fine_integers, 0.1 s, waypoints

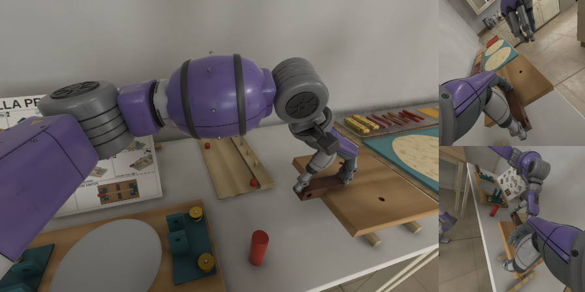R 442 -301 203, 0 0 -100, 26 97 0, 36, tips 15 21 124, 24 72 126, 6 72 125, -10 40 66. L 504 -108 148, 0 1 -100, -51 86 1, 88, tips 14 5 125, 24 -97 125, 7 -98 125, -10 -43 56. Base. Camera 179 22 446, 78 20 -59, 25 -97 0
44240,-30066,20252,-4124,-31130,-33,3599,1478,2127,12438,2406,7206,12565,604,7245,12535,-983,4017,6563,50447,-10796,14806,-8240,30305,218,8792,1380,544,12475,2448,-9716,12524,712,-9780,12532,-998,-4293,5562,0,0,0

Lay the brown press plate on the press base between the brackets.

44194,-30059,20261,-4125,-31135,-17,3647,1448,2108,12462,2402,7201,12566,606,7240,12538,-981,4017,6572,47509,-5380,17706,-8091,30343,-13,7357,1681,-4833,12157,2199,-6813,12512,620,-7152,12225,-996,-4297,5555,0,-11,-3
